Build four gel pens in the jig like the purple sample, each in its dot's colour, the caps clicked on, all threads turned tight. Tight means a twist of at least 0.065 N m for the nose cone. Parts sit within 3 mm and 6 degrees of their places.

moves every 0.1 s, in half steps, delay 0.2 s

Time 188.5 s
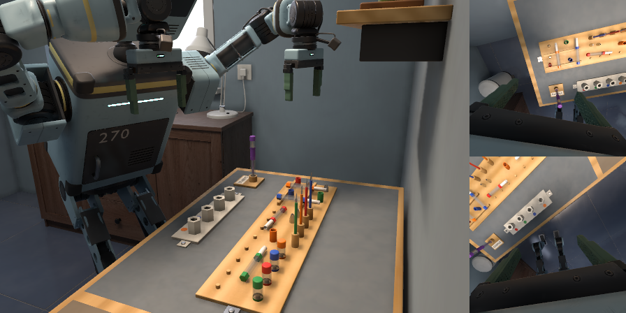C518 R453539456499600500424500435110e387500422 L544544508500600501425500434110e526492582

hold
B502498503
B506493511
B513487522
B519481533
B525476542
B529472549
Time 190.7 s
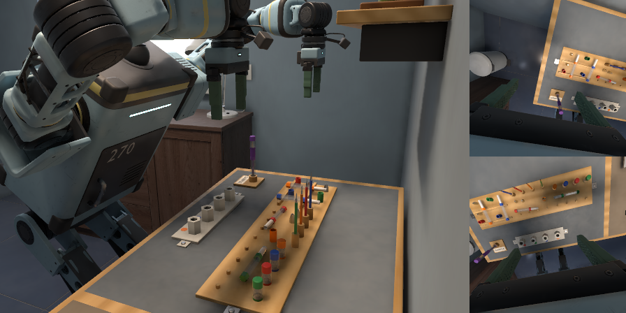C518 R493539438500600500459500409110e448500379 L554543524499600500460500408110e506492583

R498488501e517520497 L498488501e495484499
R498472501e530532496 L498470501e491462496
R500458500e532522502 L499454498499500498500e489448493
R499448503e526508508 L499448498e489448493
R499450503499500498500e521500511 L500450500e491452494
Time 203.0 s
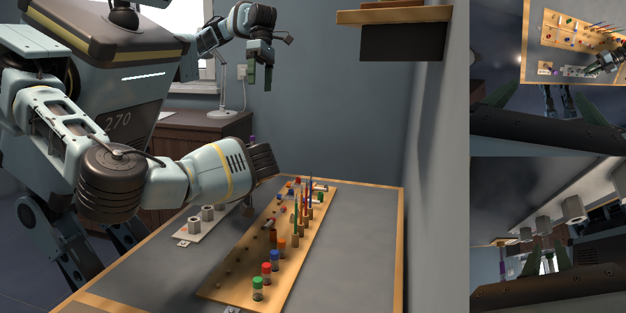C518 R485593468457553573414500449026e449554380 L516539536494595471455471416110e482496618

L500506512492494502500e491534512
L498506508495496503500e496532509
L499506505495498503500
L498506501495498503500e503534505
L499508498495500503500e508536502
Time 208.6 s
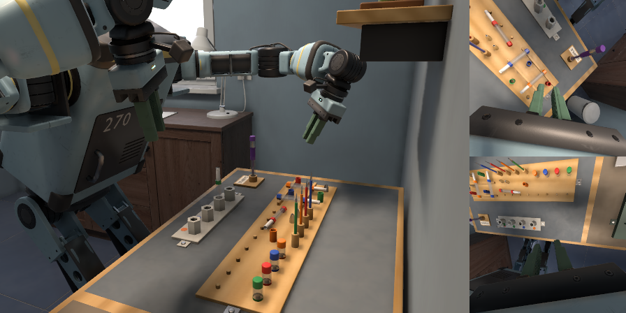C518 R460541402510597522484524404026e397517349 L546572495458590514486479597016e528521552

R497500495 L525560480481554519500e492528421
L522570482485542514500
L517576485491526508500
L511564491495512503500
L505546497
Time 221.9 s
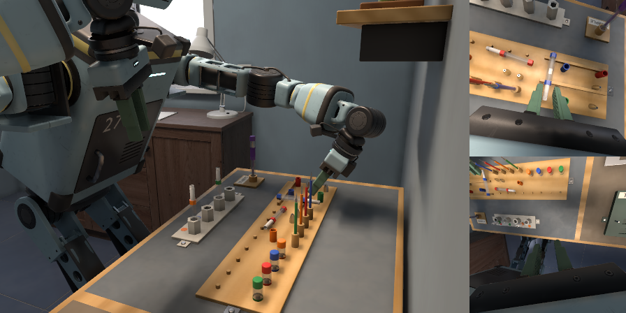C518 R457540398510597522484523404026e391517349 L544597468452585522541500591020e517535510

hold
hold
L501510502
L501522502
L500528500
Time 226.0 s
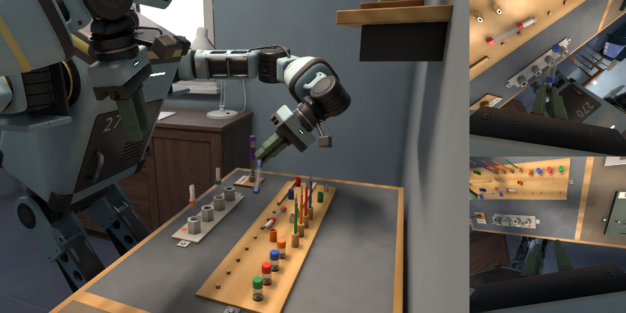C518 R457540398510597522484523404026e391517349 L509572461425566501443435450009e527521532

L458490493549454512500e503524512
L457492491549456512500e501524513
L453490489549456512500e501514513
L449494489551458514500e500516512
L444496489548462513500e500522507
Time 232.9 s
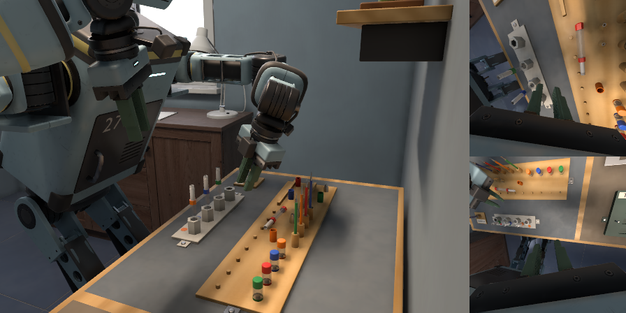C518 R457540398509597522484523404026e391517349 L502585449472593523554535423020e520524513

L541530487521474435500e452488429
L538538489518476437500e448502433
L527540491511484456500
L515540493505494481500
L506532499
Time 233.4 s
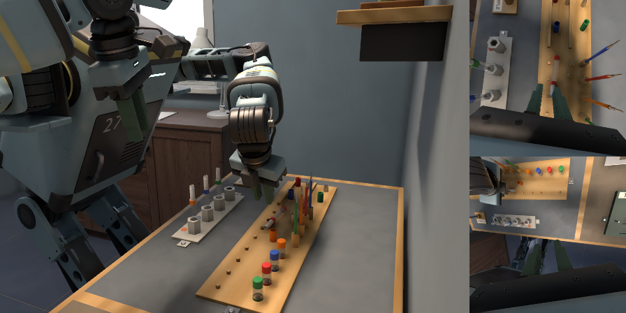C518 R457540398509597522484523404026e391517349 L513593445521587544585506447020e508519494

L502514499
hold
hold
L498502501
L500512500
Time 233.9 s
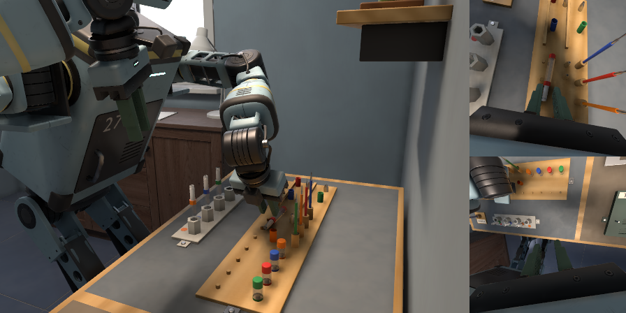C518 R457540398510597522484523404026e391517349 L515599444527584547586500450020e505524490

L499522498
L499526498
L500526500
L500522500e499524503
L500516500e501522506
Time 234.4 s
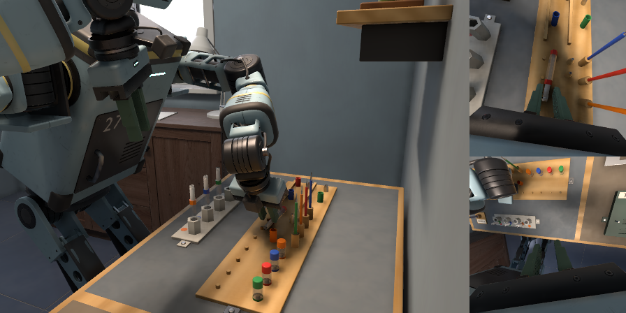C518 R457540398510597522484523404026e391517349 L515604444527584546586500450020e504527490

hold
hold
hold
L500500500500498500480
hold
hold
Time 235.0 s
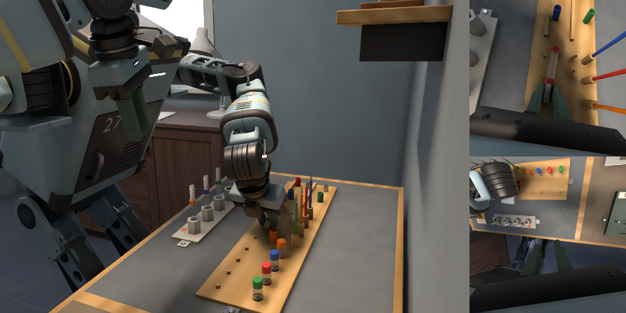C518 R457540398510597522484523404026e391517349 L515606444527584546586500450020e504531490

hold
hold
hold
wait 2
L500480500
L499460503498502504500
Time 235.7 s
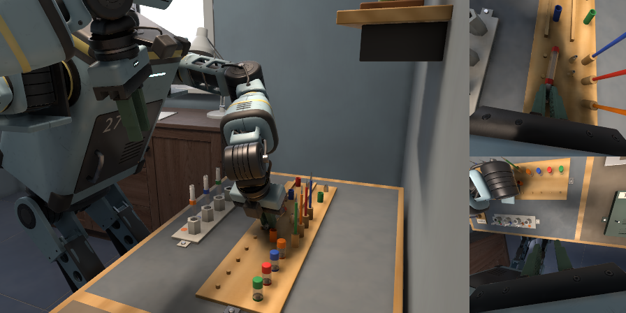C518 R457540398509597522484523404026e391517349 L515606444527584547587500450009e504531490

L494442509493508523500
L484436517491516543500
L481438526486522553500
L477446531480524559500
L474452534476524561500e550496589
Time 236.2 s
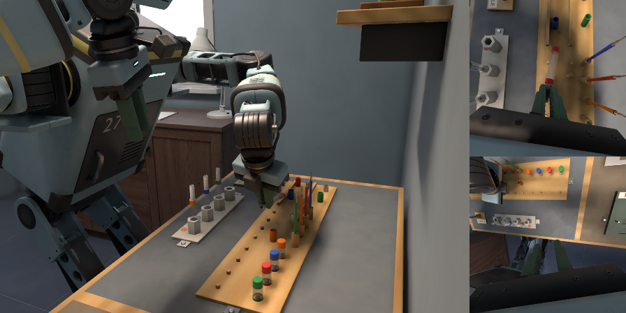C518 R457540398510597522484523404026e391517349 L513593447511591540580515442009e511524497

L474458537475526562500
L472462538471526560500
L471466541467524558500
L472468543464524557500
L472470545462522553500
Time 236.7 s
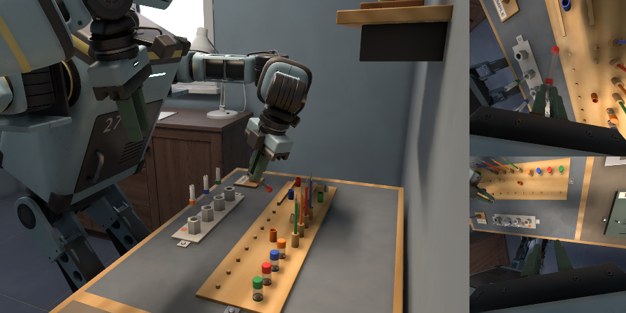C518 R457540398510597522484523404026e391517349 L505581457465592519548535419009e524525521

L471472548460520553500
L470472554457520552500e499546587
L468474562456518548500e493544589
L468478566461512540500e486546588
L474494565476508526500e482538579
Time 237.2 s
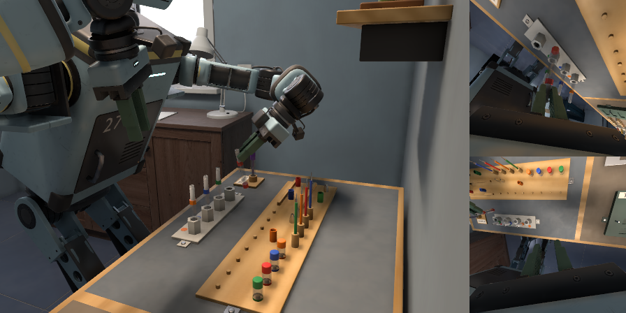C518 R457540398510597522484523404026e391517349 L497573470425567498515514402009e526538545

L479510557490504511500
L488522533
L496528512
L499520503
hold
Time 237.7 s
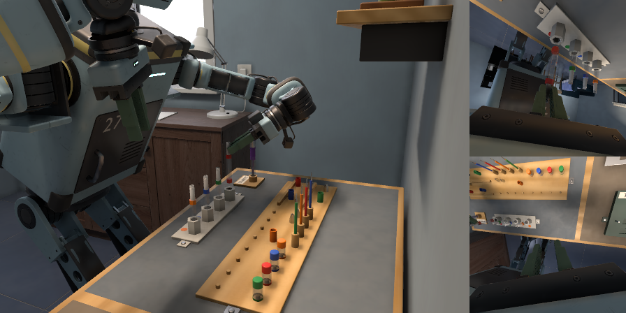C518 R457540398510597522484523404026e391517349 L491574484415553492510500400009e523546564

hold
hold
L500502500
L500506500
L499510498
L499510498
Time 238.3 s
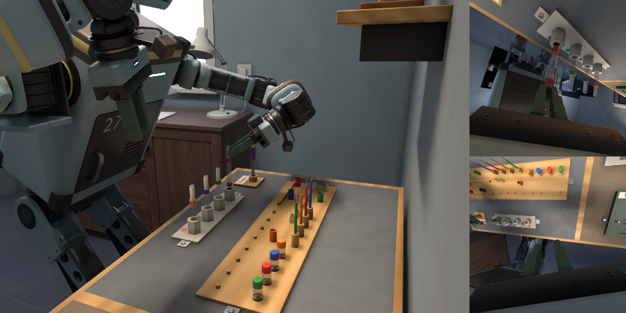C518 R457540398510597522484523404026e391517349 L491576484416553492509501400009e522547564

L500510500
L500510500
L500510500
L500512500
L500510500
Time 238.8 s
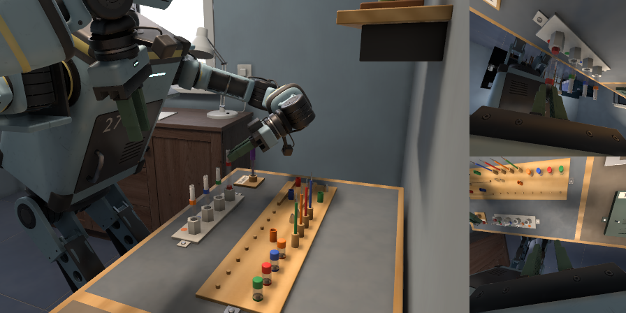C518 R457540398510597522484523404026e391517349 L491579484416553492510501400009e522548564

L500510500
L500510500
L500510500
L500510500
L500510500
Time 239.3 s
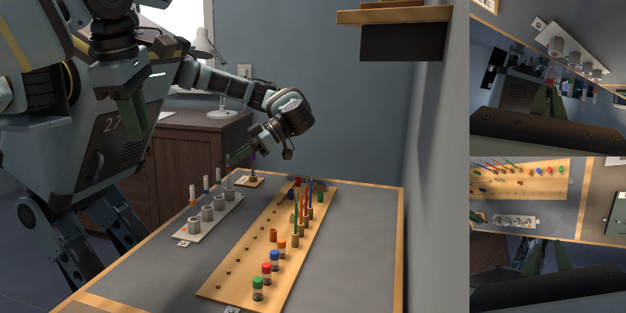C518 R457540398510597522484523404026e391517349 L491582484416553492510501400009e521550564

L500510500
L500510500
L500510500
L500510500
L500508500
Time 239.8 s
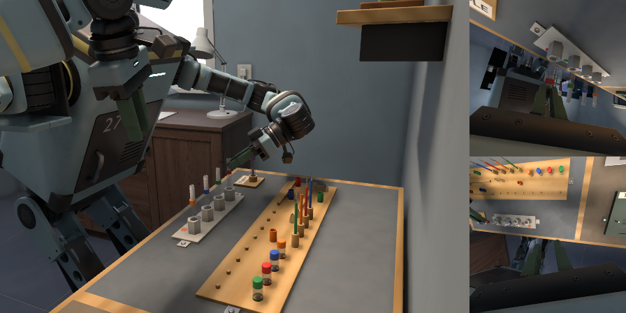C518 R457540398510597522484523404026e391517349 L491584484416553492510501400009e521551564

L500504500
hold
hold
L500502500500500500517
hold
hold
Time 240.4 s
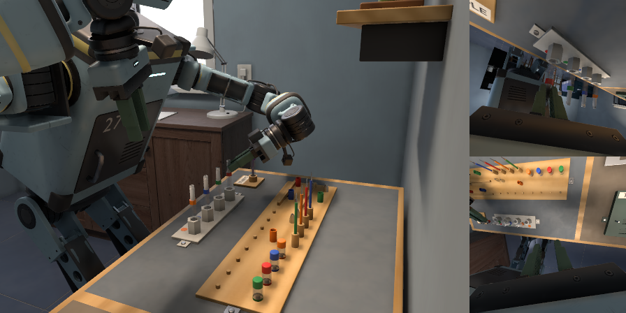C518 R457540398510597522484523404026e391517349 L491585484415553492509501400009e521552564

hold
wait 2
L514486501
L529470501499500498500
L537458496498502492500
L542454488494504483490
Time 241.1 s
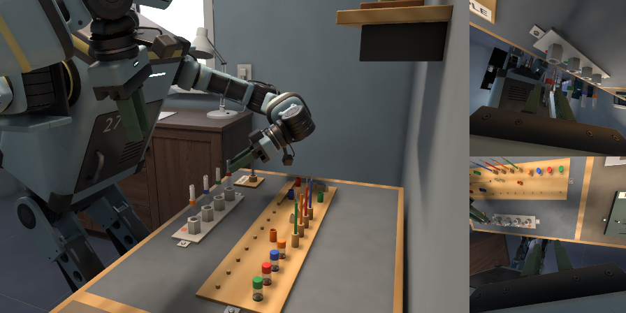C518 R457540398510597522484523404026e391517349 L492585484415553492509501400026e521551564

L553456475489510467500e520448471
L563462461488516453500
L568472454487520445500
L567484452489522443500
L569488451491524442500
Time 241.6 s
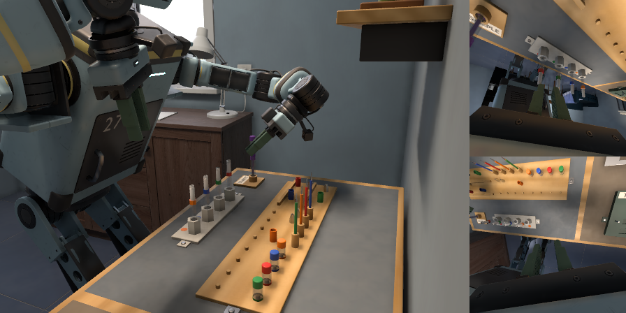C518 R457540398510597522484523404026e391517349 L506573479430571493501492400016e525540557

L568490449492526441500
L570494446496528444500
L572498442498526447500e499456437
L571506440502522457500
L568512442502516468500
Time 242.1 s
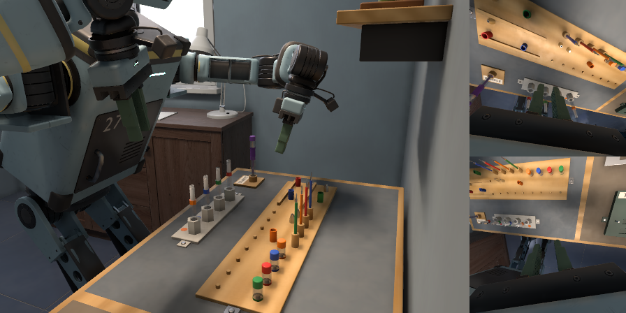C518 R457540398509597522484523404026e391517349 L525570465476597498472491405016e528528542

L547522457500508484500
L525528475499502494500
L508520490
L503506498
hold
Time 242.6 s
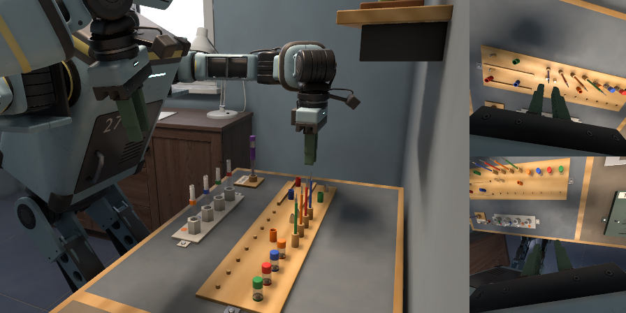C518 R457540398509597522484523404026e391517349 L540574452500600501459500409016e526524528

hold
L498510501
L498518501
L500522500
L500522500
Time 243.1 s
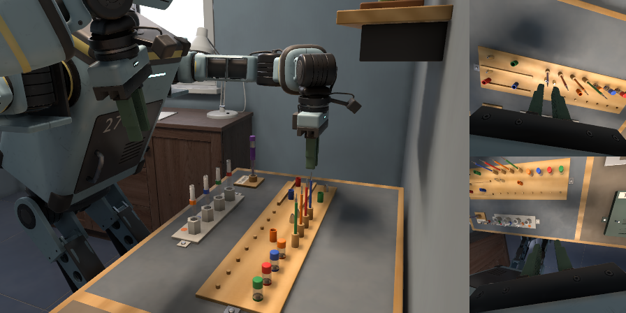C518 R457540398510597522484523404026e391517349 L540575452500600500459500409016e526525528

L500518500
L500512500
L500506500
hold
L500500500500500500484
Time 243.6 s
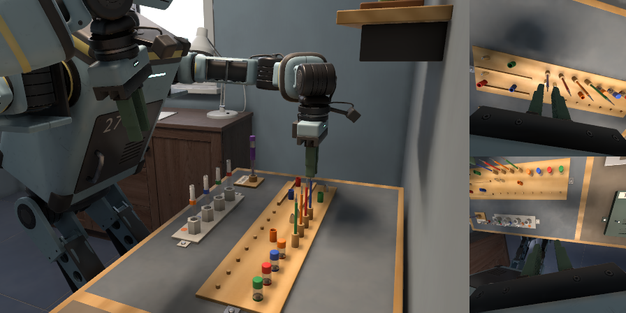C518 R457540398510597522484523404026e391517349 L540580452500600500459500409016e526528528

hold
hold
hold
hold
hold
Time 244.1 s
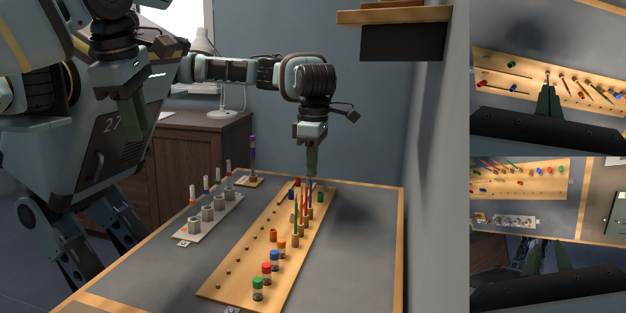C518 R457540398510597522484523404026e391517349 L540580452500600500459500409001e525528528

L500478500
L500456500
L498436501e501460502
L496422500
L477412500
L453414500
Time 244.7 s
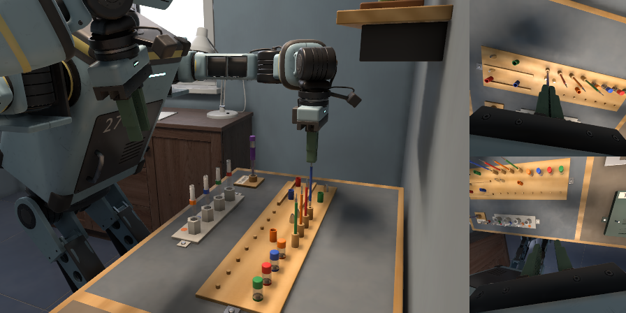C518 R457540398510597522484523404026e391517349 L540569452500600500459500409001e526523528

L431424502
L416440504e497456507
L404452504e494446506
L400464505e493460497
L396474502e492478486
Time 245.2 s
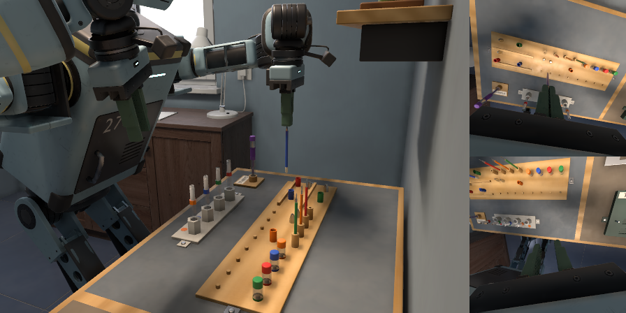C518 R457540398509597522484523404026e391518349 L523549453500600500459500409001e525511528

L394484503e491482482
L394488503
L394496503
L402510504
L415520503
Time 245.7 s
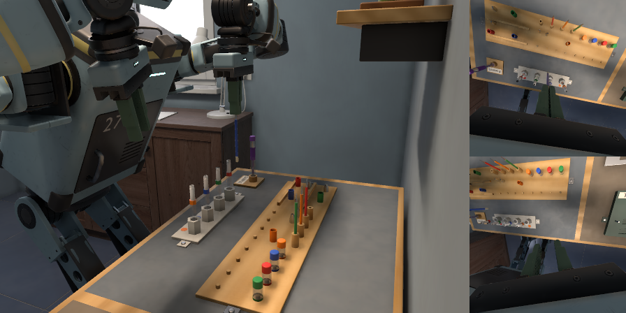C518 R457540398509597522484523404026e391517349 L494543454501600500459501409001e523503525

L445528503
L478532502
L494522501
hold
hold
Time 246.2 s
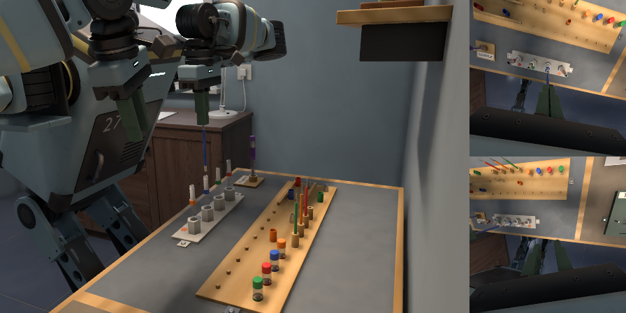C518 R457540398509597522484523404026e391517349 L478550455500600501459501409001e521505518

hold
L502504499
L502508499
L500508500
L500508500
L500510500
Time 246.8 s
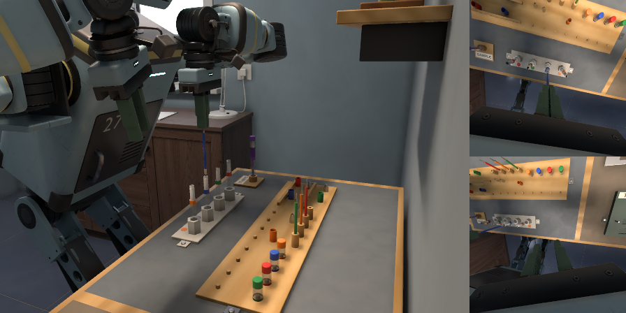C518 R457540398510597522484523404026e391517349 L478551455500600500459500409001e521506518

L500510500
L500508500
L500508500
hold
L500502500
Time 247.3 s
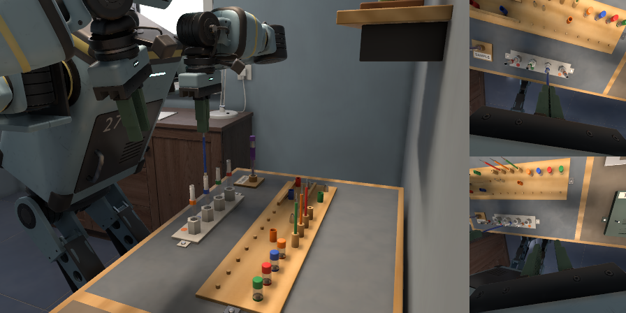C518 R457540398510597522484523404026e391517349 L478553455500600500459500409001e521507518

hold
hold
L500514500
L500528500
L500542500
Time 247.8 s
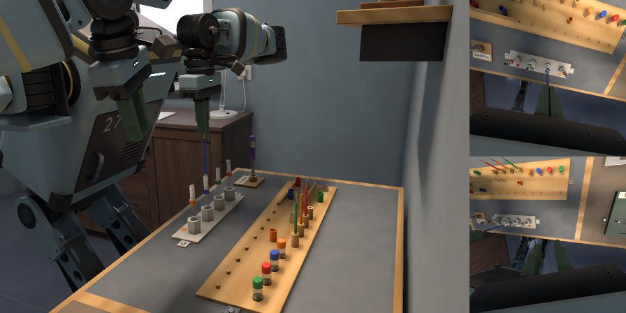C518 R457540398510597522484523404026e391517349 L478554455500600500459500409001e521508518

L500552500
L500556500e503524501
L500556500
L500552500
L500546500
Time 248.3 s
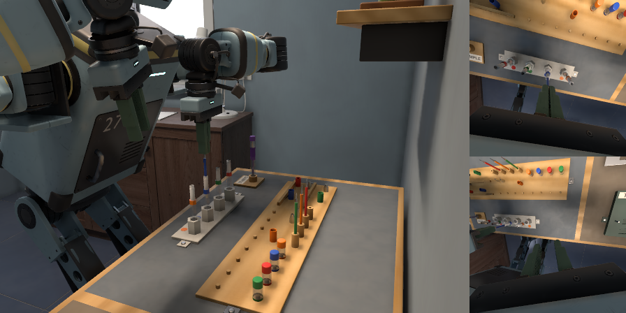C518 R457540398510597522484523404026e391517349 L478567455500600500459500409001e522514518

L500534500
L500522500
L500510500
L500504500500500500515
hold
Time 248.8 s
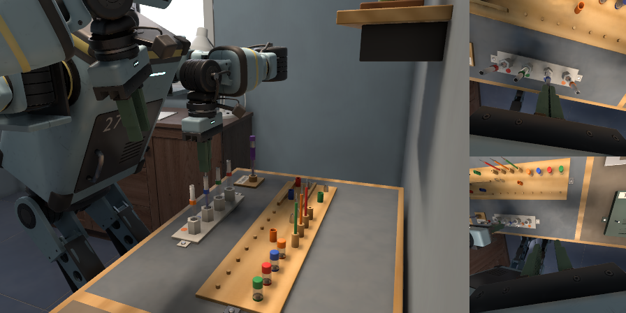C518 R457540398509597522484523404026e391517349 L478577455500600500459500409001e522520518

hold
hold
hold
hold
hold
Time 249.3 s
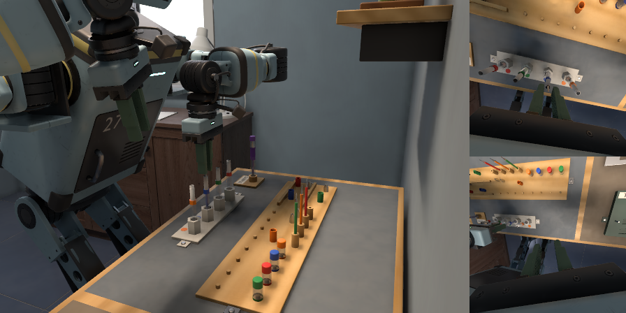C518 R457540398510597522484523404026e391517349 L478577455500600500459500409016e523520518

L502480499
L509460499
L537456492
L566460485
L589472481
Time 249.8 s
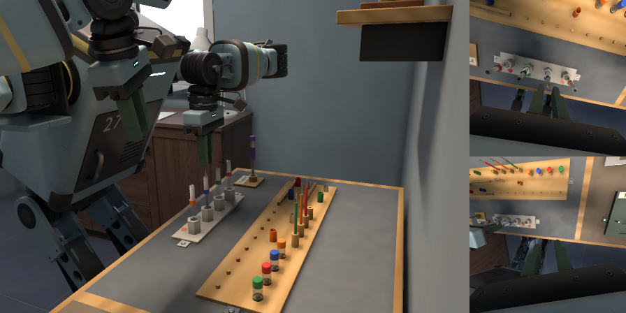C518 R457540398510597522484523404026e391517349 L480572454500600500459500409016e523518518

L601482478e505490516
L608490477e504490514
L605498476
L606506475
L605514476
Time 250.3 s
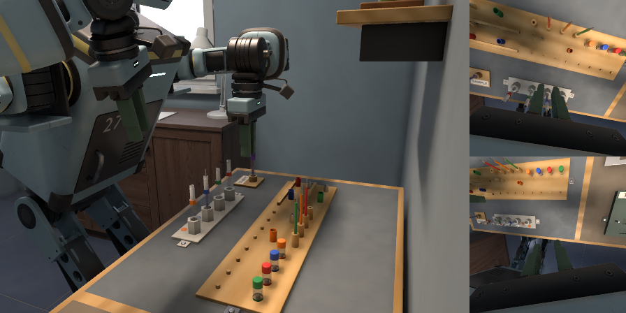C518 R457540398510597522484523404026e391517349 L506566449500600501459500409016e524515523

L601520478
L589528481
L560534487
L533532492
L513520494
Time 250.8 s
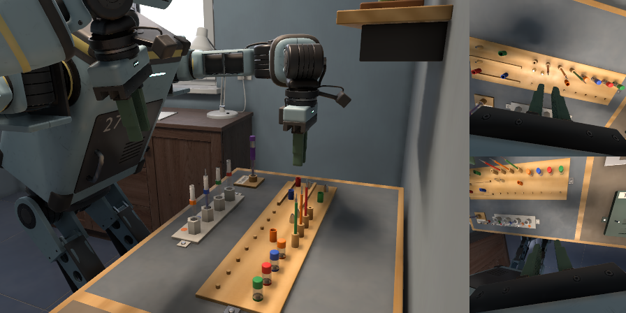C518 R457540398509597522484523404026e391517349 L533571443499600501459500409016e523518520

hold
hold
hold
L500508500e501496497
L500518500
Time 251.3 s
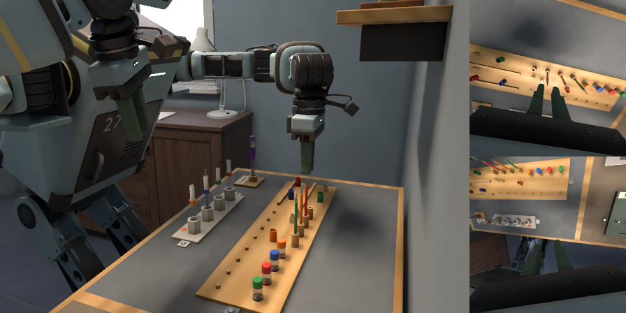C518 R457540398510597522484523404026e391517349 L535574442500600500459500409016e522521518

L500522500
L500522500
L500518500
L500512500
hold
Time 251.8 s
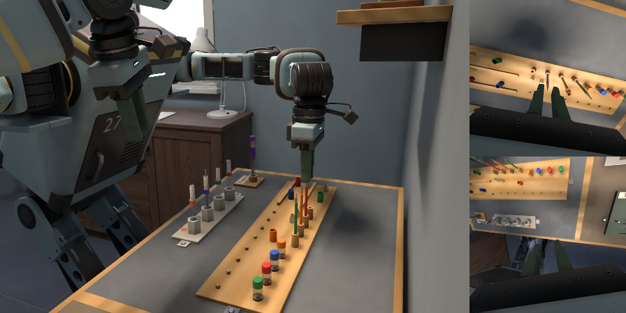C518 R457540398510597522484523404026e391517349 L535579442500600500459500409016e523522518

hold
L500500500500500500484
hold
hold
hold
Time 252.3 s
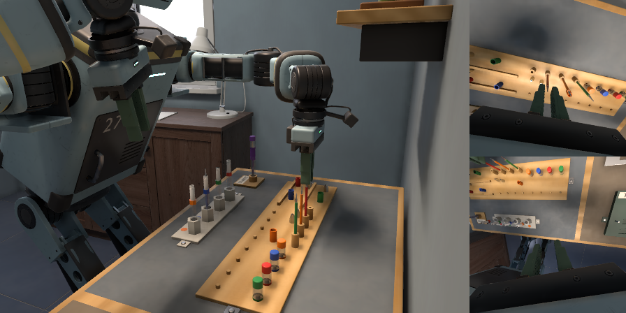C518 R457540398510597522484523404026e391517349 L535580442500600500459500409005e523523518

hold
hold
L499478498
L500456500
L500436500
L497424502
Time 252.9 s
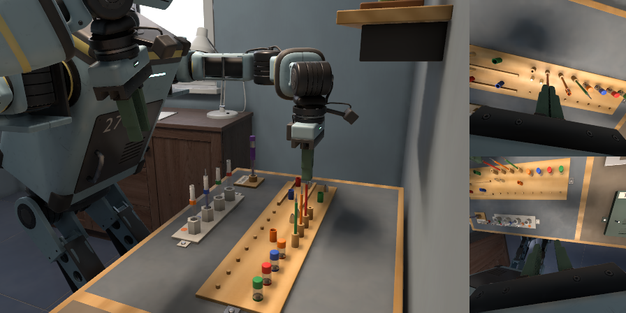C518 R457540398509597522484523404026e391517349 L535577442500600500459500409001e523522518

L483414515e502448515
L468414531
L452424548
L440440560
L433452567
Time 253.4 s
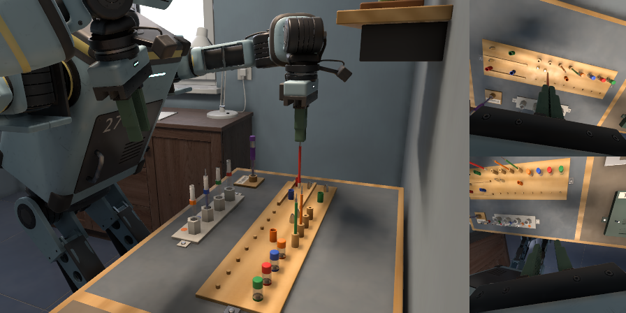C518 R457540398510597522484523404026e391517349 L530555446500600500459500409001e523511521

L428464570
L424474572e506482560
L423480573e503480559
L423488573
L424498575
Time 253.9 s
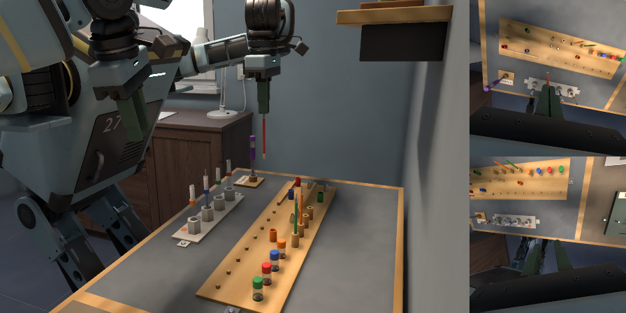C518 R457540398510597522484523404026e391517349 L511544465501600500459500409001e526505538

L429510569
L439522558
L461530536
L482530516
L493520504
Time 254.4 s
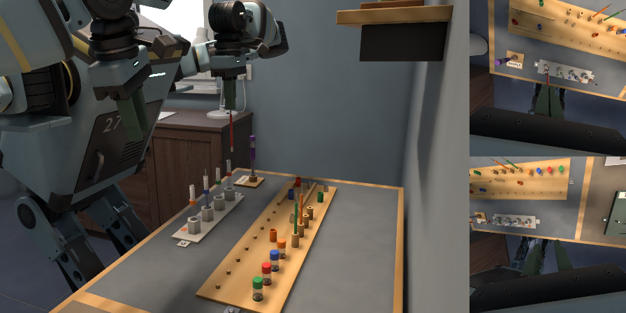C518 R457540398510597522484523404026e391517349 L494546482501600500459501409001e526504551

hold
hold
hold
L500504500
L500506500
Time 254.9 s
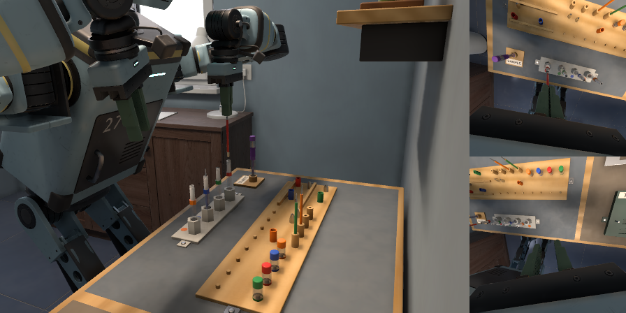C518 R457540398510597522484523404026e391517349 L491550484500600501459501409001e527506552

L500508500
L501510502
L501510502
L500508500
L500508500
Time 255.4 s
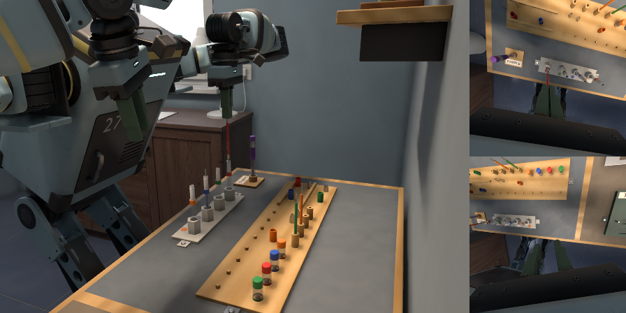C518 R457540398510597522484523404026e391517349 L491552485500600501459501409001e527507552

L500510500
L500508500
hold
hold
hold
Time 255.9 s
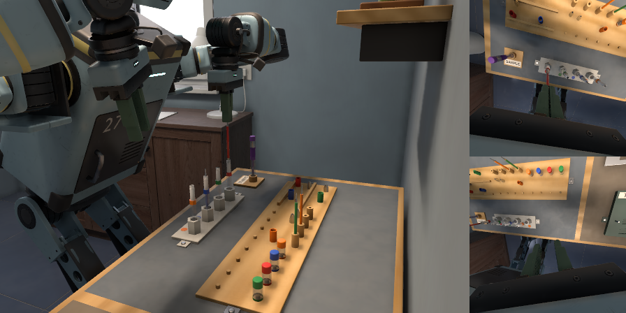C518 R457540398510597522484523404026e391517349 L491554485500600501459501409001e527509552

L500512500
L500528500
L500542500e502520499
L500552500e502524499
L500556500e503530501
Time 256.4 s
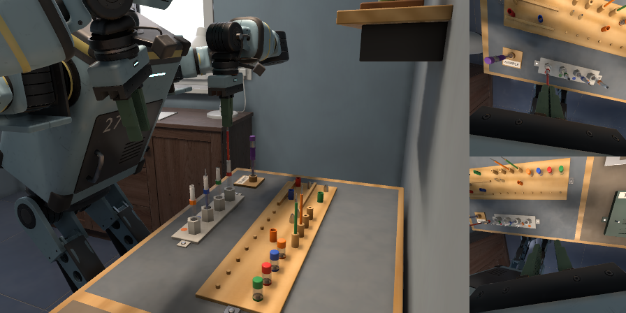C518 R457540398510597522484523404026e391517349 L491558485500600501459501409001e527510552

L500556500e502532499
L500550500e502528503
L500546500e501524502
L500534500
L500522500
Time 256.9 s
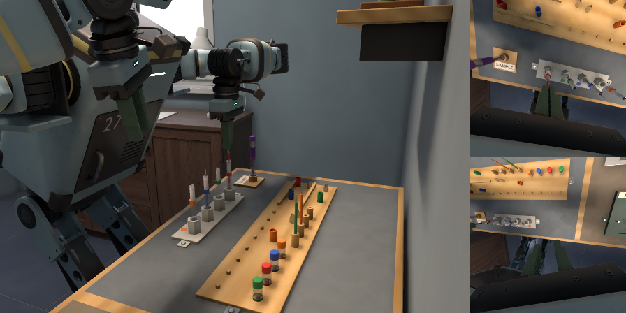C518 R457540398510597522484523404026e391517349 L491573485500600501459500409001e528518552

L500510500
L498502501500500500515
hold
L500500500
hold
